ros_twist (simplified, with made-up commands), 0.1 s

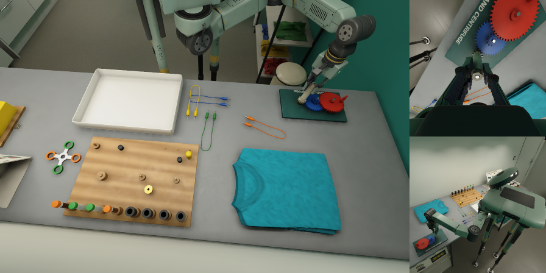R 531 394 123, 0 0 -100, 96 29 0, 20. Base. Camera 875 -183 720, -42 14 -90, 33 95 0

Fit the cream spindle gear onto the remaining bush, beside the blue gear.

twist: {linear: {x: 0.000, y: 0.000, z: 0.000}, angular: {x: 0.00, y: 0.00, z: 0.04}}
gripper: {position: 0.000}
cmd_vel: {linear: {x: 0.000, y: 0.000}, angular: {z: 0.00}}
